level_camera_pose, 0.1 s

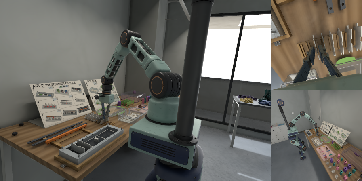R -192 408 1054, -1 100 1, -88 -1 48, 17. Base. Camera 1211, 1 17 98, 100 -8 0
R452602514499600501412499548017 B500500500

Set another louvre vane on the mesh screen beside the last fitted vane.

R452602514499600501412499548000
